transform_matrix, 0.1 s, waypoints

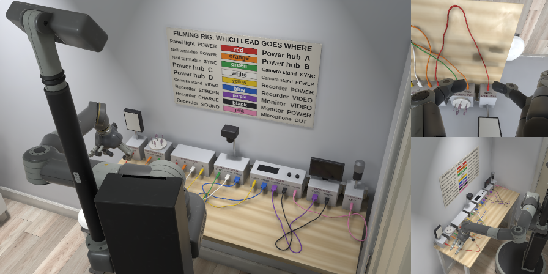R 566 359 159, 25 -7 -97, 23 97 -1, 50, tips 0 -38 160, 30 125 157, 0 36 162, -30 122 159. Base. Camera -809 -318 1312, 79 17 -59, 16 -99 -6
matrix: -0.939 0.234 0.250 0.566 0.224 0.972 -0.066 0.359 -0.259 -0.006 -0.966 0.159; gripper: 0.050; thumb: 0.000 -0.038 0.160; index: 0.030 0.125 0.157; middle: 0.000 0.036 0.162; ring: -0.030 0.122 0.159
base: 0.000 0.000 0.000

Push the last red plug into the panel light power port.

done
